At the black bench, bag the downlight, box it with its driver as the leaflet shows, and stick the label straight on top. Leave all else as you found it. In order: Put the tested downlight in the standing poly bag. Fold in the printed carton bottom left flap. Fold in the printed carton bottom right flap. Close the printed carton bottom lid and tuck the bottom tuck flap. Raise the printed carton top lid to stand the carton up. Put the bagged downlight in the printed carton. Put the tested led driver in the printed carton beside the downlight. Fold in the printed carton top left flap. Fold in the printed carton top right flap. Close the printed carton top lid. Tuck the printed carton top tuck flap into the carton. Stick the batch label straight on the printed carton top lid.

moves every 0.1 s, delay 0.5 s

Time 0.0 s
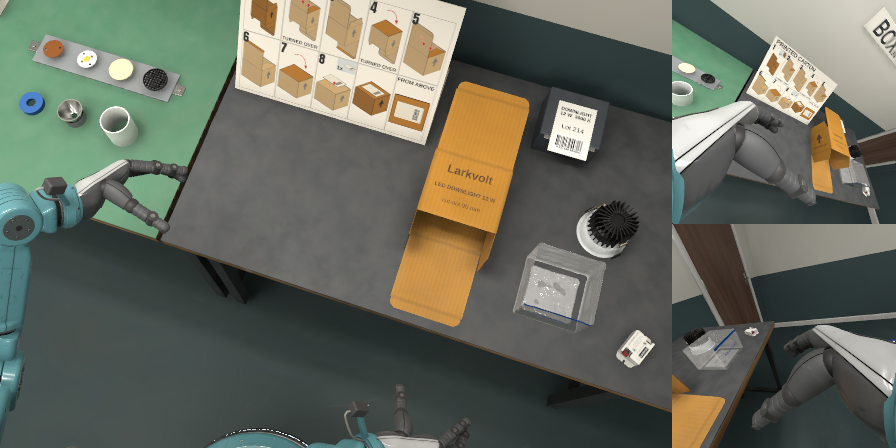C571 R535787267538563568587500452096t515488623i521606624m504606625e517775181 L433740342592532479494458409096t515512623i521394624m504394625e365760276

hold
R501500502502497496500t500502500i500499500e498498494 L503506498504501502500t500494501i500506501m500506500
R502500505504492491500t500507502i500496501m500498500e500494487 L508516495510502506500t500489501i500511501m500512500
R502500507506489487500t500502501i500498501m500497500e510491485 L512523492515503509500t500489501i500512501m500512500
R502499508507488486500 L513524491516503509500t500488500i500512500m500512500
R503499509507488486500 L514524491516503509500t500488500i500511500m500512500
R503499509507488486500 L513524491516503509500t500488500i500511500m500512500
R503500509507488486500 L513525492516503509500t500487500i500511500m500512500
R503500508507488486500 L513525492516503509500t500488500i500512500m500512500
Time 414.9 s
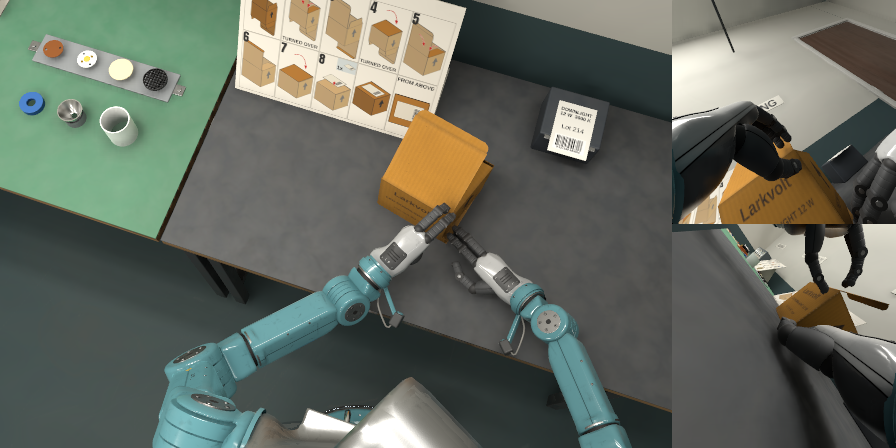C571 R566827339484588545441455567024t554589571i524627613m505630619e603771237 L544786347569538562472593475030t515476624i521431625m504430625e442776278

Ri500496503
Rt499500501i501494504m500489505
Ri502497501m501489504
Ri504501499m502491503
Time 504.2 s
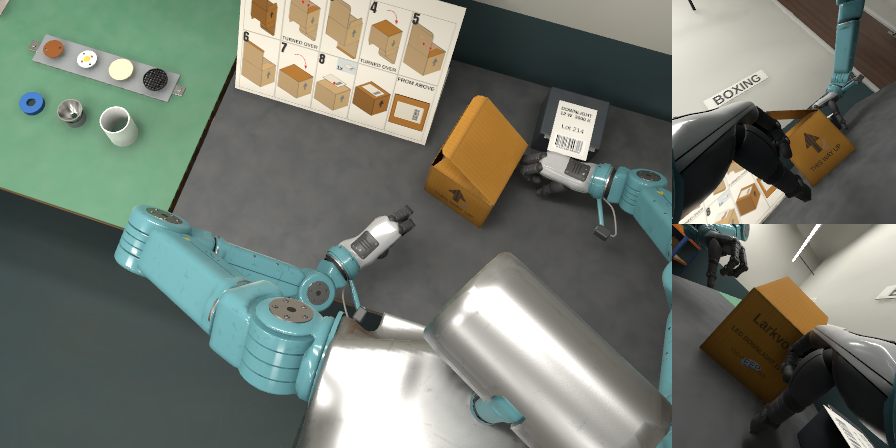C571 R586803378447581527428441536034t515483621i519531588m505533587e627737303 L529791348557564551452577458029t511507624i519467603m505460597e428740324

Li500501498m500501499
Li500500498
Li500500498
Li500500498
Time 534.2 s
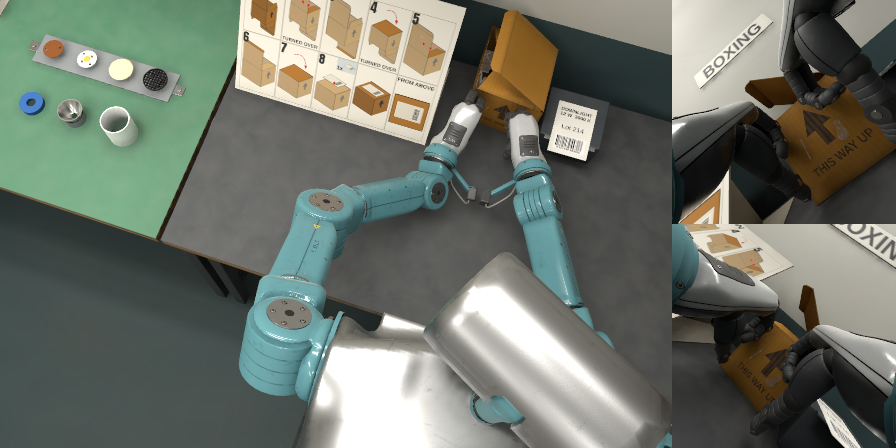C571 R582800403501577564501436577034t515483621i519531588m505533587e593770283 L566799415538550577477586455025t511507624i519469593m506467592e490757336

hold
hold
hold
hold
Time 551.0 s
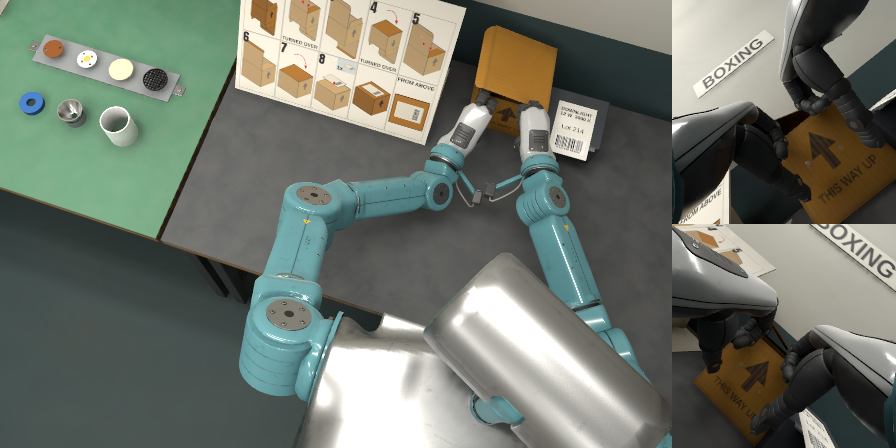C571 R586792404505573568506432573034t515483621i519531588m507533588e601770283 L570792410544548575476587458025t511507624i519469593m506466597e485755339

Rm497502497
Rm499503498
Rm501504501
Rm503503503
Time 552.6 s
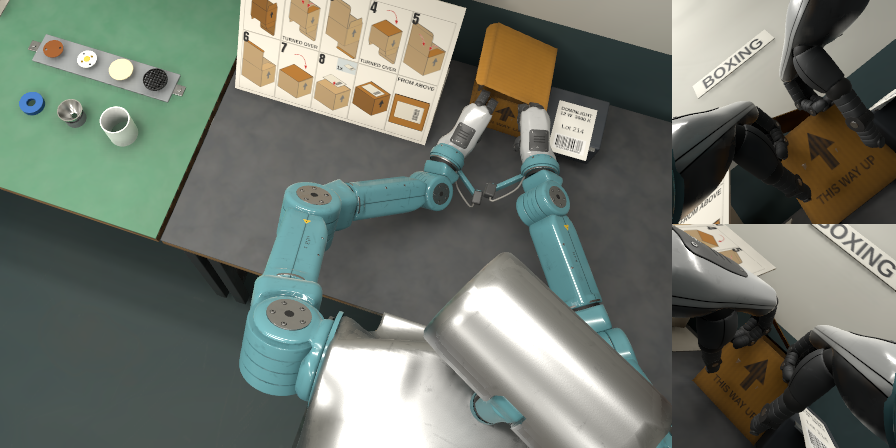C571 R586792404505573568506432573031t515483621i519531588m506529585e601770283 L570792410544548575476587458025t511507624i519469593m506466597e485755339

Rm502504508
Rm502502507
Rm502498503
Rm502493498
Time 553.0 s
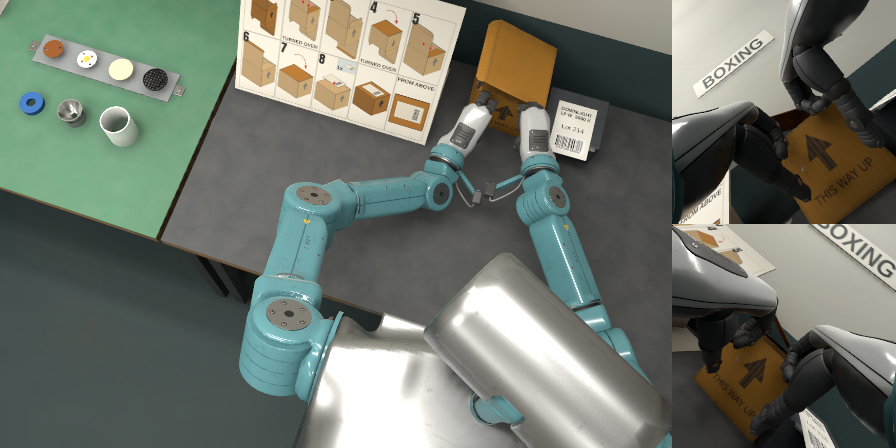C571 R586792404505573568506432573034t515483621i519531588m504535584e601770283 L570792410544548575476587458025t511507624i519469593m506466597e485755339

Rm500493497
Rm498494495
Rm497496492
Rm497499493
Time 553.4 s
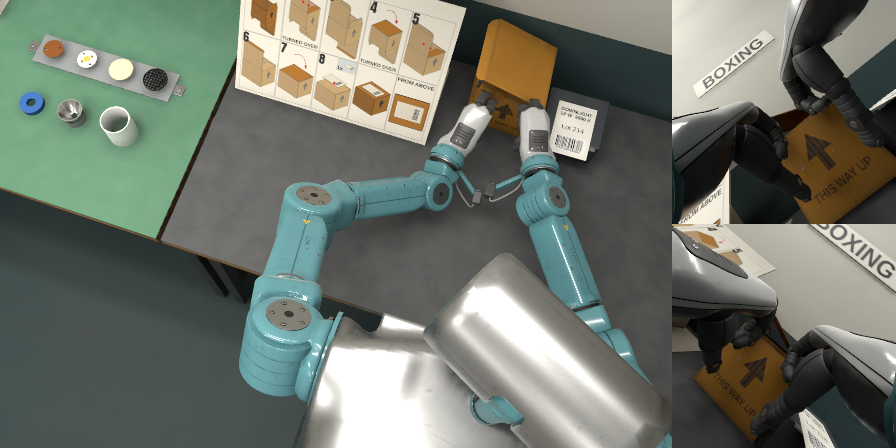C571 R586792404505573568506432573036t515483621i519531588m507537591e601770283 L570792410544548575476587458025t511507624i519469593m506466597e485755339

Rm497502497
Rm499507502
Rm501506503
Rm503506505
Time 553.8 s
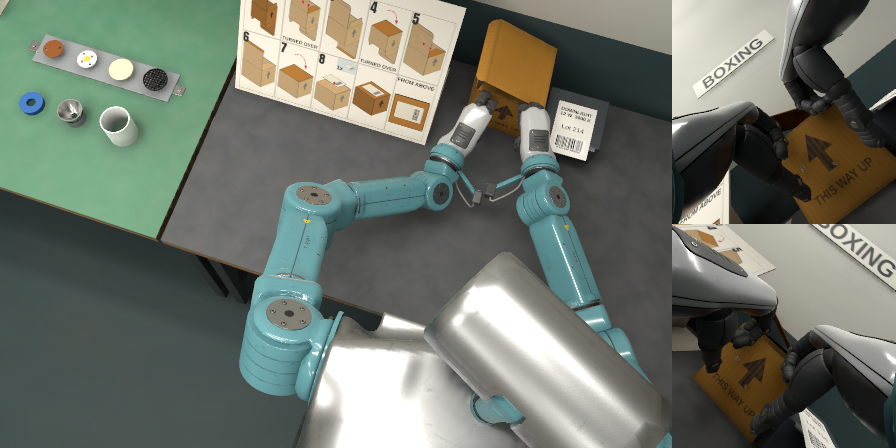C571 R586792404505573568506432573032t515483621i519531588m506529586e601770283 L570792410544548575476587458025t511507624i519469593m506466597e485755339

Rm502505508
Rm502503508
Rm502500505
Rm501495501
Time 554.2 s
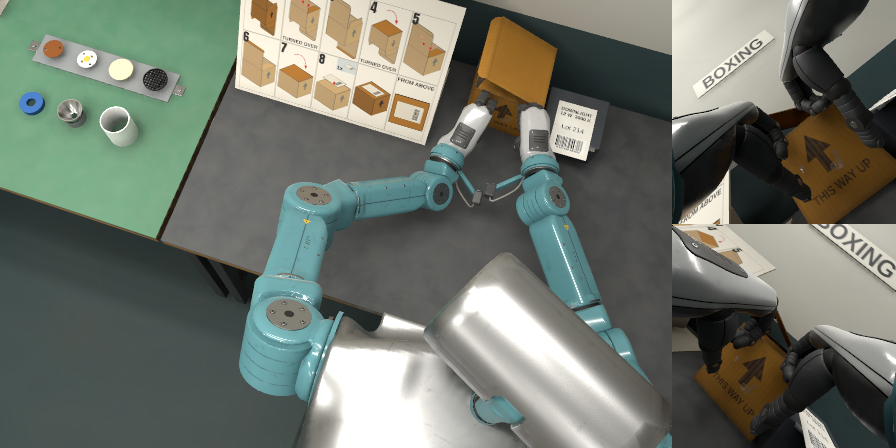C571 R586792404505573568506432573034t515483621i519531588m504534584e601770283 L570792410544548575476587458025t511507624i519469593m506466597e485755339

Rm500493497
Rm498494495
Rm498495490
Rm497497491
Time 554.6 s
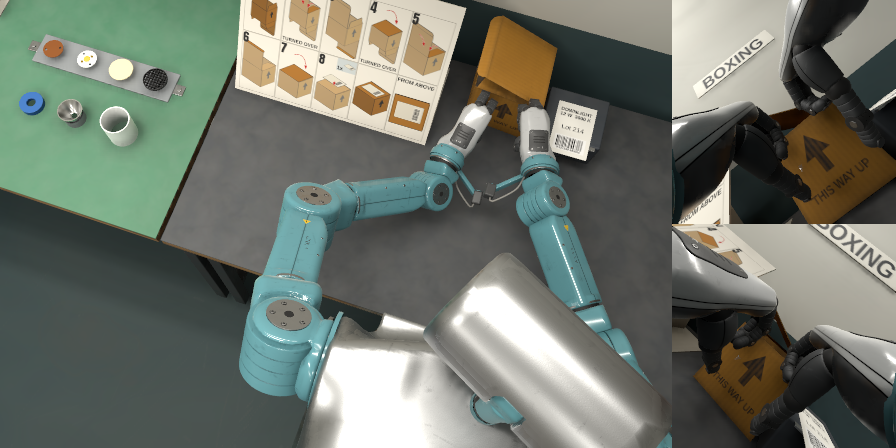C571 R586792404505573568506432573036t515483621i519531588m507537591e601770283 L570792410544548575476587458025t511507624i519469593m506466597e485755339

Rm497501495
Rm499504501
Rm501504505
Rm503505508
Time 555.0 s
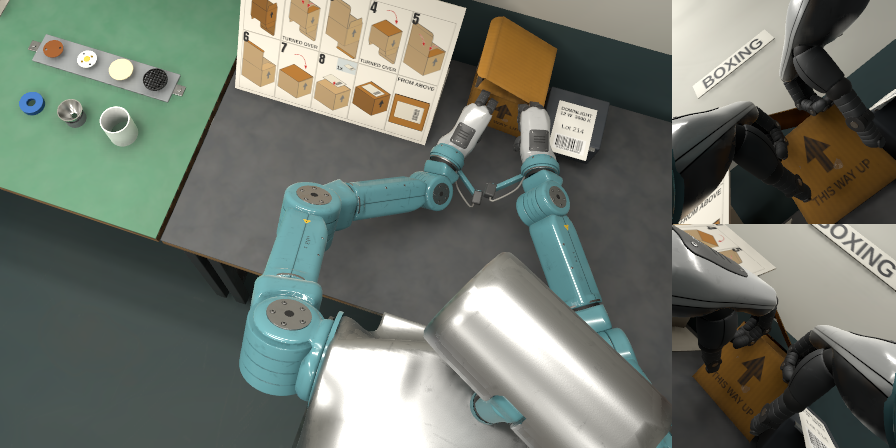C571 R586792404505573568506432573032t515483621i519531588m506530586e601770283 L570792410544548575476587458025t511507624i519469593m506466597e485755339

Rm502505510
Rm502506510
Rm501503506
Rm500499499
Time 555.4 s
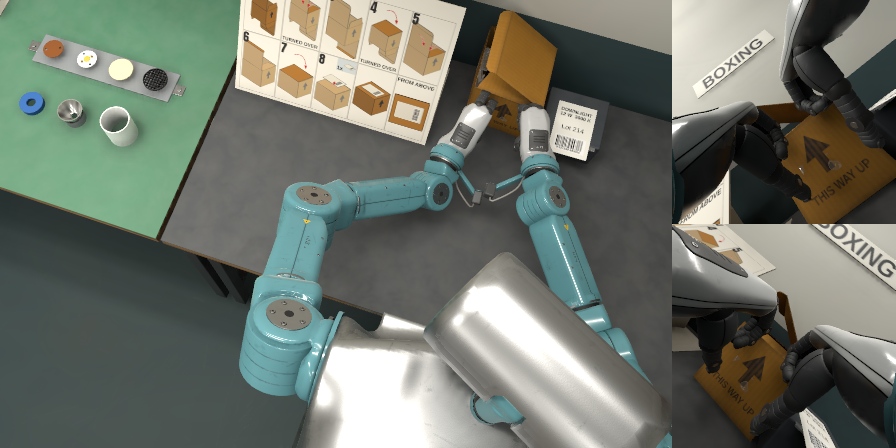C571 R586792404505573568506432573033t515483621i519531588m504532583e601770283 L570792410544548575476587458025t511507624i519469593m506466597e485755339

Rm499496492
Rm498495489
Rm499497494
Rm500499499
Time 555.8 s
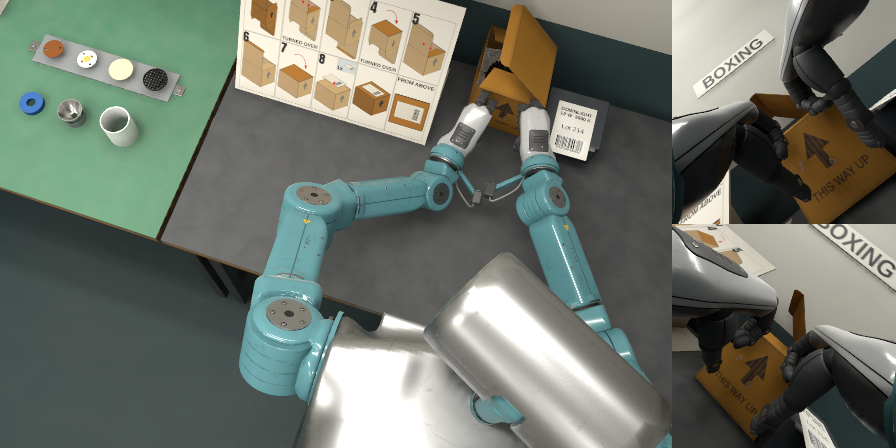C571 R586792404505573568506432573036t515483621i519531588m507537594e601770283 L570792410544548575476587458025t511507624i519469593m506466597e485755339

Rm500501502
Rm500501502
hold
hold
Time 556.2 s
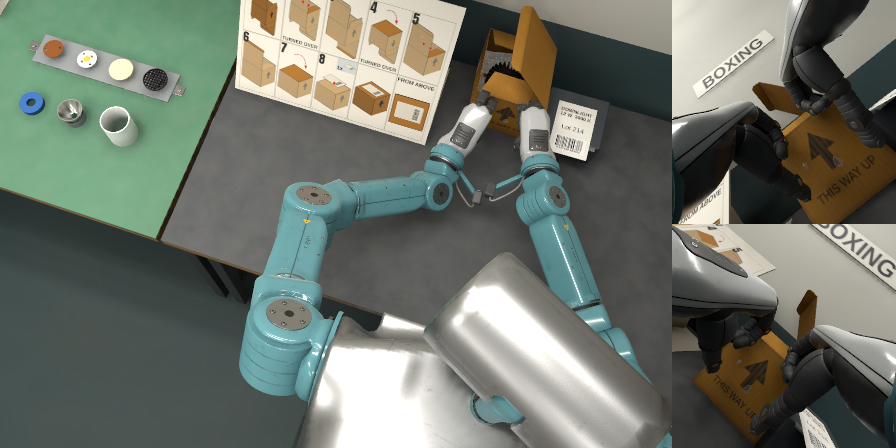C571 R586792404505573568506432573033t515483621i519531588m505533584e601770283 L570792410544548575476587458025t511507624i519469593m506466597e485755339

hold
hold
hold
hold
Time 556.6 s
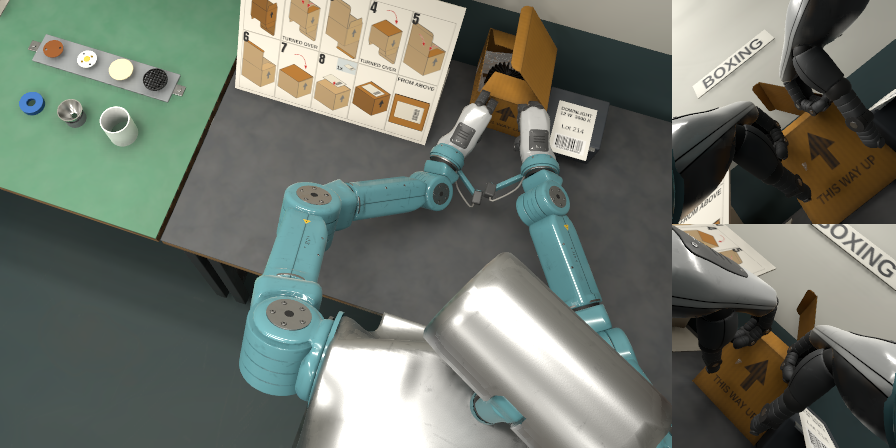C571 R586792404505573568506432573034t515483621i519531588m505533586e601770283 L570792410544548575476587458025t511507624i519469593m506466597e485755339

hold
hold
hold
hold
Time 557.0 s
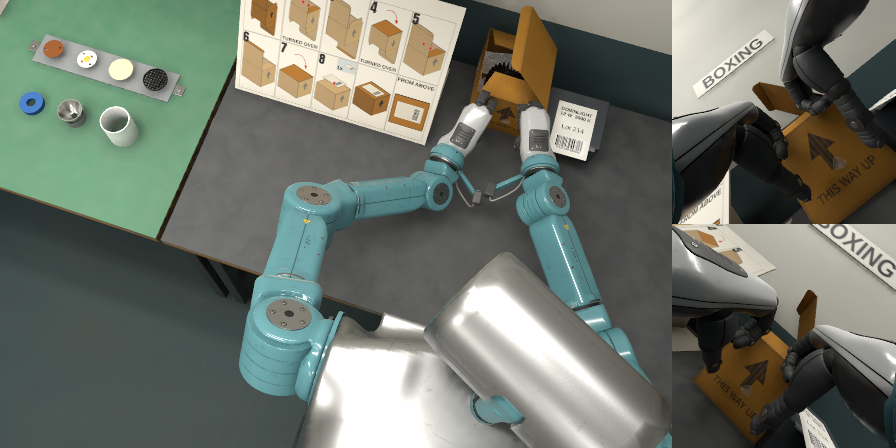C571 R586792404505573568506432573034t515483621i519531588m505533586e601770283 L570792410544548575476587458025t511507624i519469593m506466597e485755339

hold
hold
hold
hold
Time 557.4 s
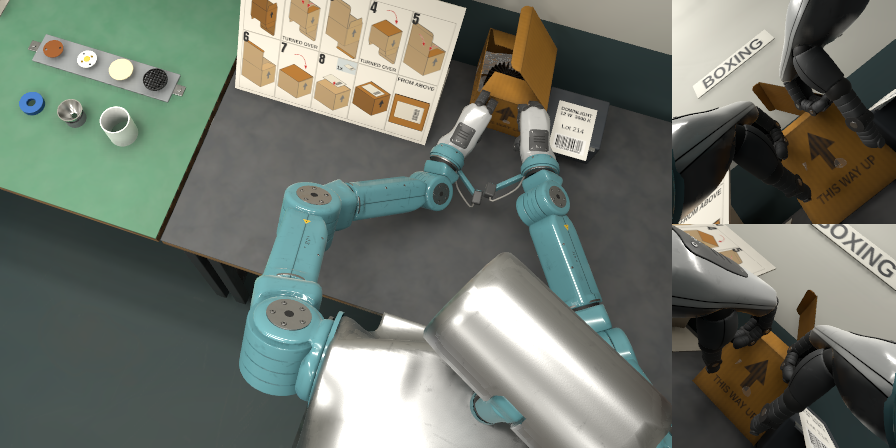C571 R586792404505573568506432573034t515483621i519531588m505533586e601770283 L570792410544548575476587458025t511507624i519469593m506466597e485755339

hold
hold
hold
hold
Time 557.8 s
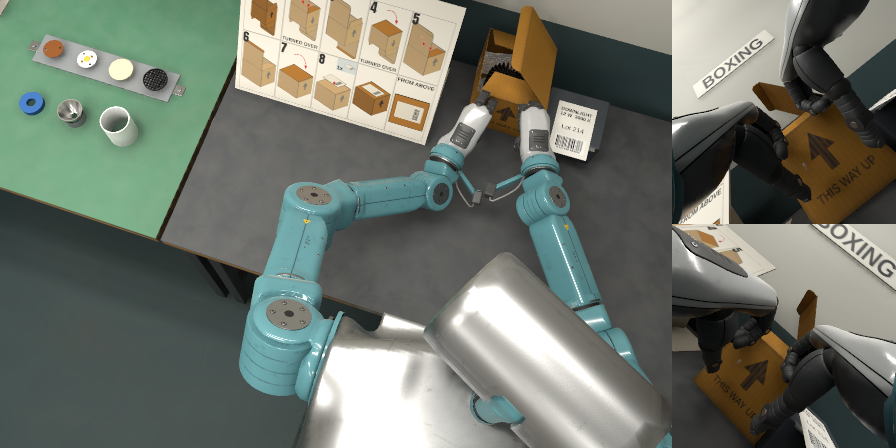C571 R586792404505573568506432573034t515483621i519531588m505533586e601770283 L570792410544548575476587458025t511507624i519469593m506466597e485755339

hold
hold
hold
hold
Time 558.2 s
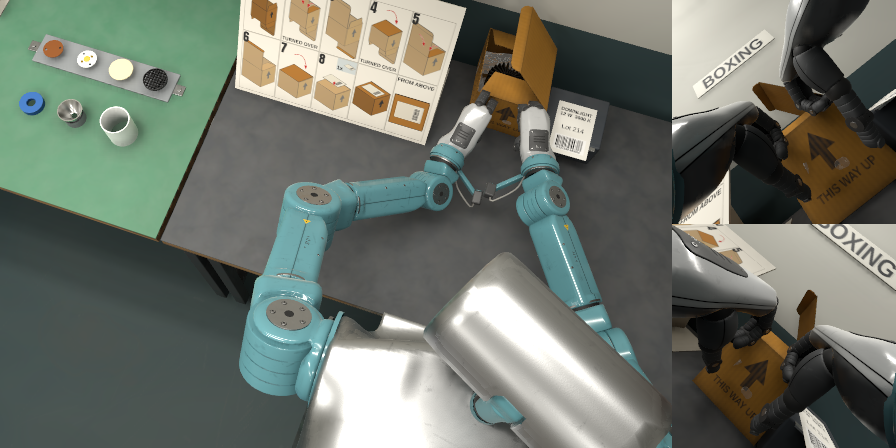C571 R586792404505573568506432573034t515483621i519531588m505533586e601770283 L570792410544548575476587458025t511507624i519469593m506466597e485755339

hold
hold
hold
hold
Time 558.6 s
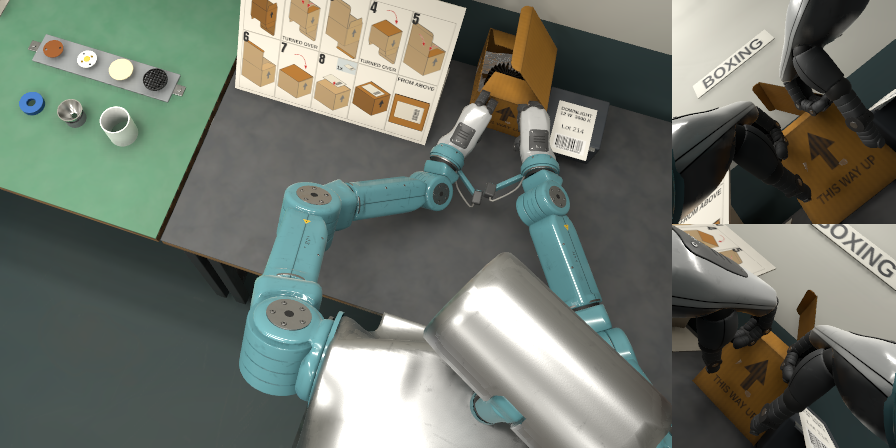C571 R586792404505573568506432573034t515483621i519531588m505533586e601770283 L570792410544548575476587458025t511507624i519469593m506466597e485755339

hold
hold
hold
hold
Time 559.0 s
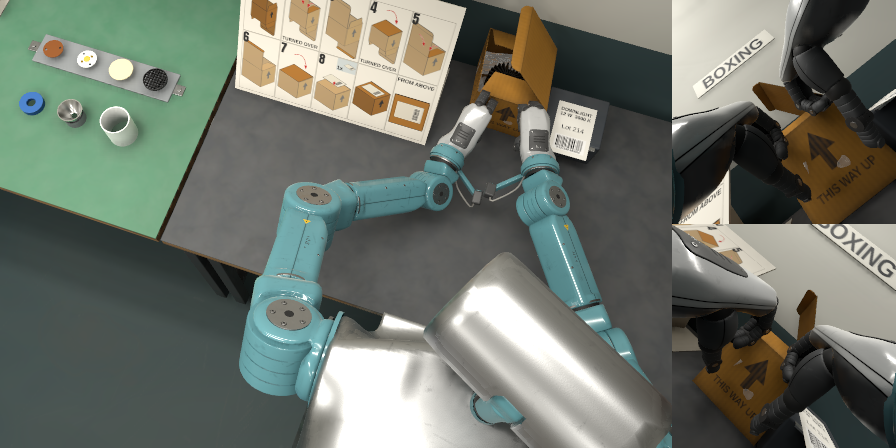C571 R586792404505573568506432573034t515483621i519531588m505533586e601770283 L570792410544548575476587458025t511507624i519469593m506466597e485755339

hold
hold
hold
hold
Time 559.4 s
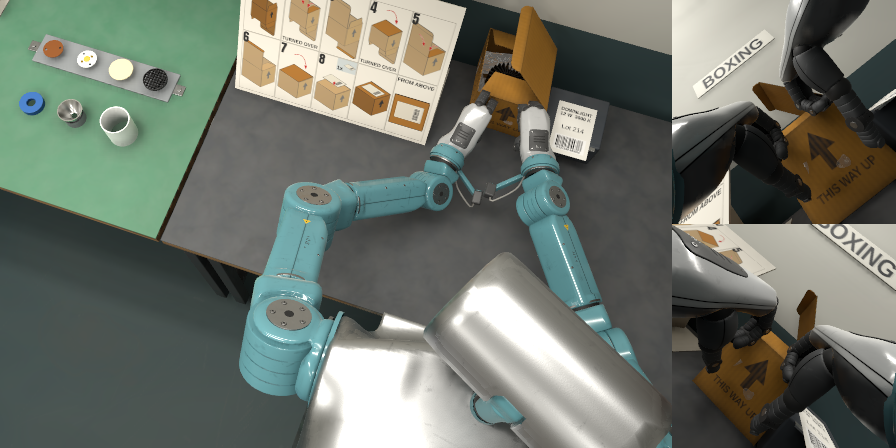C571 R586792404505573568506432573034t515483621i519531588m505533586e601770283 L570792410544548575476587458025t511507624i519469593m506466597e485755339

hold
hold
hold
hold
